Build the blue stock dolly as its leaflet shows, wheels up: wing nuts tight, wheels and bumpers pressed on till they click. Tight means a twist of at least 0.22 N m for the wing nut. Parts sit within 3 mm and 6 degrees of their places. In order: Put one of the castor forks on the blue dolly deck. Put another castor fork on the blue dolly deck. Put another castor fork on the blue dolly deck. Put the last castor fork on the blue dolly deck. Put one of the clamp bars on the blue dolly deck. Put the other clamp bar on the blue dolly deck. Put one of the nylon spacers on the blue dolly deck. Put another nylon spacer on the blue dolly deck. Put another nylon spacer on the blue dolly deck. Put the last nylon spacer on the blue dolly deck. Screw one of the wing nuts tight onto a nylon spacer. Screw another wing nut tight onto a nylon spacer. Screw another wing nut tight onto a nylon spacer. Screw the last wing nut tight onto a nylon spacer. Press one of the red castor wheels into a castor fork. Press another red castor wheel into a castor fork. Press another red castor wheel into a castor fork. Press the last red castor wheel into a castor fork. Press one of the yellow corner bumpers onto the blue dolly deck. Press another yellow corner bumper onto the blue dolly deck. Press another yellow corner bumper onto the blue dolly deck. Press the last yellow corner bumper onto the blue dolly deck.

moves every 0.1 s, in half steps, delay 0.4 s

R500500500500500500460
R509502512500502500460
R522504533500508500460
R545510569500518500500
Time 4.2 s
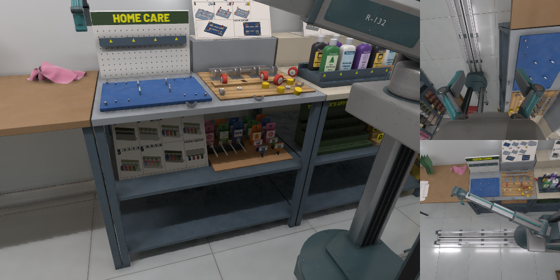C530 R422532435500600500475500597096e446482433

R568520602500528500460
R583528624500538500467
R590534634500542500500
R592536639500544500500
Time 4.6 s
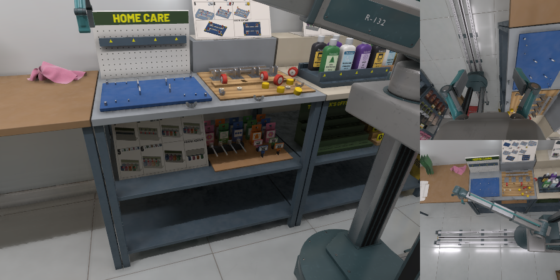C530 R424532438500600500478500597084e447482434

R594536640500544500500
R594536640500546500500
R594536640501546498500
R594536640501546498500
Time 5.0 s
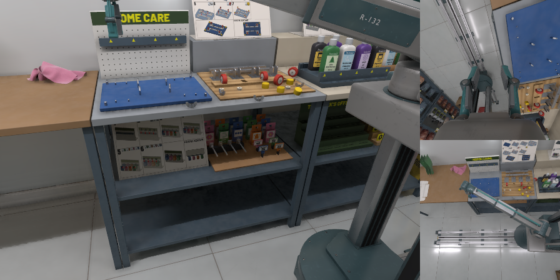C530 R437537459500600500499500600045e459486451

R594536640501544498500
R594536640500544500500
R595536638500544500500
R595538638500544500500
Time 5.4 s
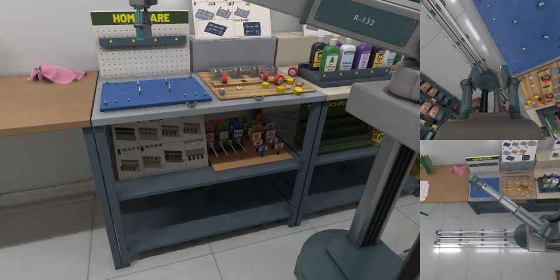C530 R453543482500600500525500597045e474491471

R594538640501546498500
R594536640501546498500
R594536640503546500500
R594536640503544500500
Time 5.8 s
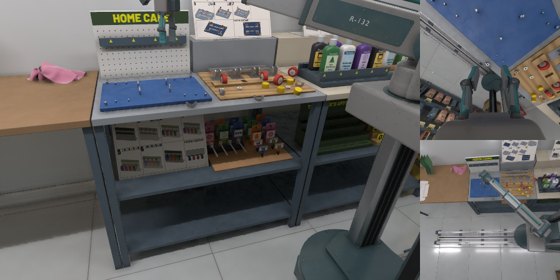C530 R468549505500600499548501587045e488497491

R594536640501544498500
R594536640500544500500
R592536639500544500500
R593542637500544500500
